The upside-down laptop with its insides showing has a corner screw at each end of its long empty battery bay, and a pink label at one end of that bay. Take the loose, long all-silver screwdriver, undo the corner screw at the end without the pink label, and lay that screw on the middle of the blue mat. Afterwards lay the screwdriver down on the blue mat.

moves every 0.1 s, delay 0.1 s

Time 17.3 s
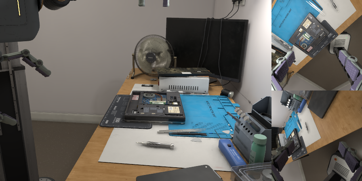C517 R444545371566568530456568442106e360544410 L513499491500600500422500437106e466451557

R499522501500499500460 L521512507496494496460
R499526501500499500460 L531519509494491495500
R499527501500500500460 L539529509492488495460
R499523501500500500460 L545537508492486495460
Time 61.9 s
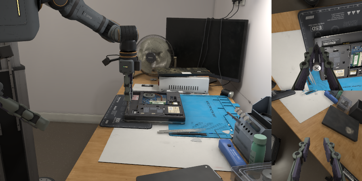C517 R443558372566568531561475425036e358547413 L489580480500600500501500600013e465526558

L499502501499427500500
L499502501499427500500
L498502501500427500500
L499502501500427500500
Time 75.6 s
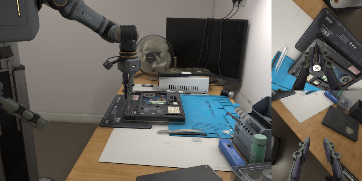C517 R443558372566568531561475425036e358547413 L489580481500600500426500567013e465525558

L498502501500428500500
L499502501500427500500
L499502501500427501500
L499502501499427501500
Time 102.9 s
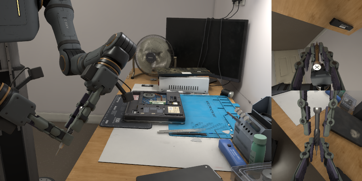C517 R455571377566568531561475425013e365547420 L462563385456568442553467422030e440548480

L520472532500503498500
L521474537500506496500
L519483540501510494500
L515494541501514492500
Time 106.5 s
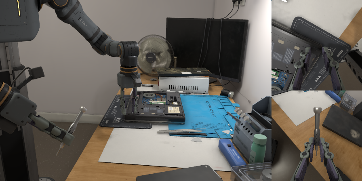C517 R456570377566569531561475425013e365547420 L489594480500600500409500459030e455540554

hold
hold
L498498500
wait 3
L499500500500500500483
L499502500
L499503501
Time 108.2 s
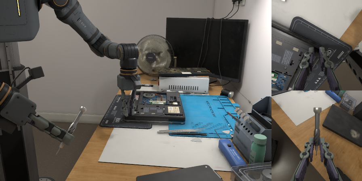C517 R455570377566569531561475425013e365547420 L489596480500600500409500459013e453541553

L499501501500500500493
hold
hold
hold
hold
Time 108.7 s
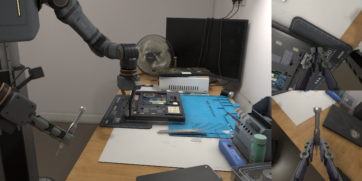C517 R455570377566569531561475425013e365547420 L489596480500600500409500460003e453542553

hold
L499500501500481500500
L500500501500461500500
L500500501500446500500
L500500502500441500500
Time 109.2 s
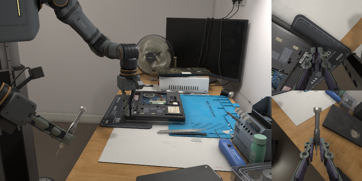C517 R455570377566569531561475425013e365547420 L489596480500600500421500438003e453541553

L500500502500439500500
L500500502500442500500
L499500502500458500500
hold
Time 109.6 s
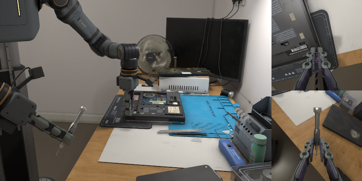C517 R455570377566569531561475425013e365547420 L490596480500600500477500403003e454541553

L499498501
L499496501
hold
hold
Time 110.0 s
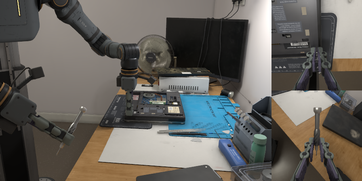C517 R456571377566569531561475425013e365547420 L490596480500600500489500401003e454540554

L498498500
hold
hold
hold
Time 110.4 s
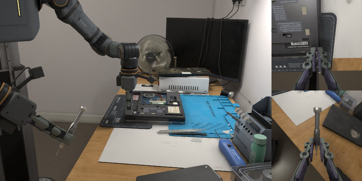C517 R456570377566569531561475425013e365547420 L490595480500600500489500401003e454540554

L499497501
L499495501
L499490501
L500485501
L505481502500500499500
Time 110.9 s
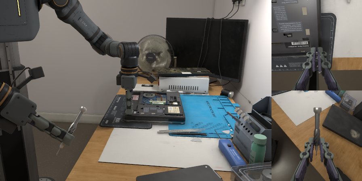C517 R456570377566569531561475425013e365547420 L490594480500600500489500401003e455539554

L512478505500500498500
L525480509499499496500
L536483513499499495500
L548490517499499494500
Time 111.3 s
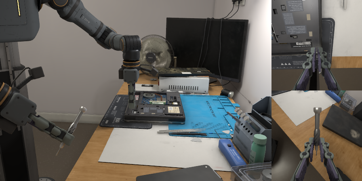C517 R456570377566569531561475425013e365547420 L495587482503600500490500401003e464527558

L556494520499499493500
L562497521499499492500
L564498522499499491500
L564499522499499491500
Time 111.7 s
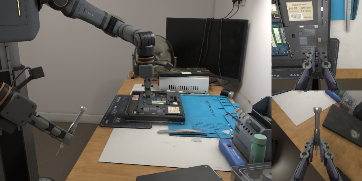C517 R456570377566569531561475425013e365547420 L514586488510599499491500400003e469518559

L564499522499499490500
L563500522500499490500
L563500522500500490500
L563500522500500491500
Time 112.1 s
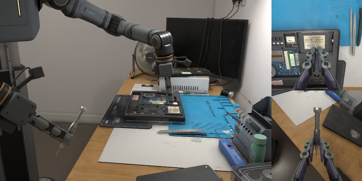C517 R456570377566569531561475425013e365547420 L534586495519598498492499400003e470519557

L563500522499499491500
L560503520499499491500
L555506518500499491500
L545512514500500493500
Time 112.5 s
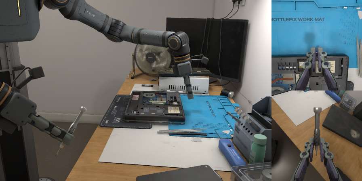C517 R456570377566569531561475425013e365547420 L558586503529596497493499400003e472526546

L536518510500500494500
L524525505
L515529502
L507528499
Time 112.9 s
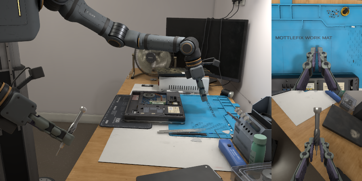C517 R456570377566569531561475425013e365547420 L571593507534594496493499400003e475529534

L503525498501500499500
L501519498
L499513498
L498506499
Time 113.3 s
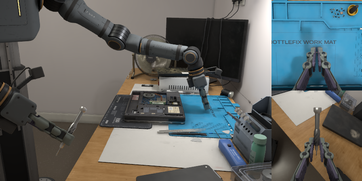C517 R456571377566569531561475425013e365547420 L573601506534594497493499400003e476530528

L497503499
L498500500
hold
hold
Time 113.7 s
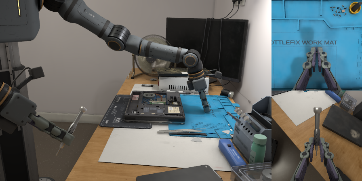C517 R455570377566569531561475425013e365547420 L572603506534594497493500400003e476530527

hold
L498499500500500500507
hold
hold
hold
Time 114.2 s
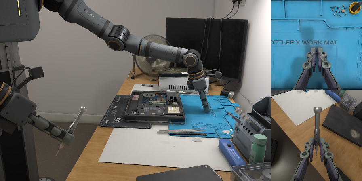C517 R455570377566569531561475425013e365547420 L572603506534594497493500400009e476530527

hold
hold
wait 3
R499499500499499499500 L498498501500500500525
R499499500498498499500 L498494501
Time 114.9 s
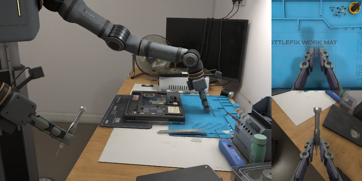C517 R456570377566568531561475425013e365547420 L572603506534594497493500400012e476530527

R499499499496496498500 L497486501
R499498498494494497500 L495476501
R499498498491492496500 L489466498500501500500
R499497498490491495500 L483460493499502501500
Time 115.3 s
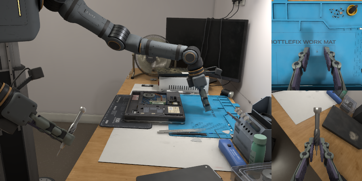C517 R456570376566569531565468431013e365547419 L571597506534594497493500400038e475530533

R500498498489490495500 L475460484497505502500
R500498497489489495500 L468463474496507504500
R500499497489489495500 L461471463495510506500
R500499497489489495500 L457477455494512507500
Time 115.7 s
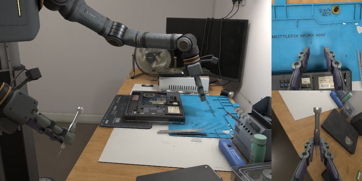C517 R456570376566569530571457444013e365546418 L562584499531595492486496401038e473527543

R500499497489489495500 L454482449493513508500
R500498497489489495500 L453485447492514508500
R500498497489489494500 L453485446492514508500
R500497497489489494500 L452486447492515508500
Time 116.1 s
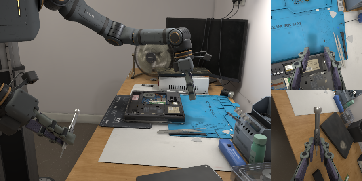C517 R457570374566569530574446460013e366545418 L548579481521596481472487405038e472528544

R500498498489489494500 L452485446492515508500
R500498498489489495500 L452485446492515509500
R500498498489489495500 L453485446492514509500
R501498497489489495500 L453485446492514508500
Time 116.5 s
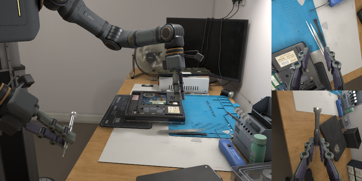C517 R457570374567568530574438475013e366545417 L534576466510595471460477411038e471532540

R500498497489489495500 L453485446492514508500
R500498497489489495500 L453484447492515508500
R500498497489489494500 L453485447492514508500
R500498497489489494500 L453485447492514507500
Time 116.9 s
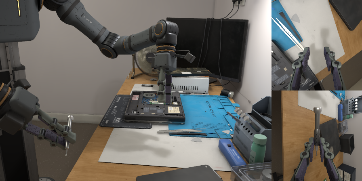C517 R458569372567568530572431495013e366544416 L517570445494592461448464423038e468540526

R500498498490491495500 L453485447493514507500
R500498498491492496500 L453484447493514508500
R499499499493494497500 L453484448493514508500
R499499499495495498500 L453485448492514508500
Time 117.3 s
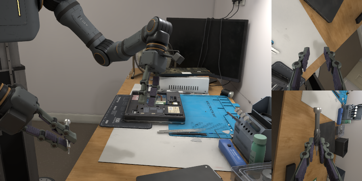C517 R458569372567568529568428510013e367544416 L502566427480588456440454435038e463545509

L453485448492514507500
L453485448492514507500
L453485448492514507500
L453485448493514508500
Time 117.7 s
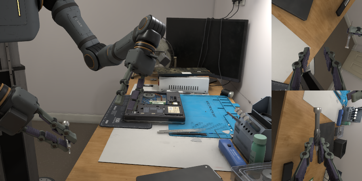C517 R458569371567568529568428513013e367544415 L486561410465581453434443450038e456545493

L454486450493514507500
L456488452493513507500
L459494457494511506500
L464501463495508504500
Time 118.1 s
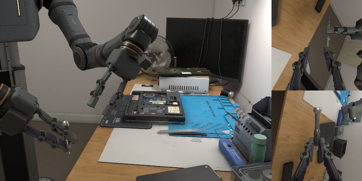C517 R458569371567568529568428513013e367544415 L473558395453575454433435464038e451542482

L469510471497505503500
L474517477
L479520483
L483519487499500500500
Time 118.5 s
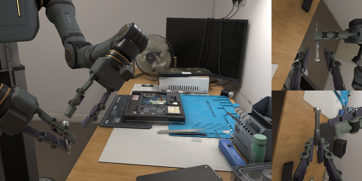C517 R458569371567568529568428513013e367544415 L462563384447572455433432470038e444540473

L488515491
L491511495
L495505497
hold
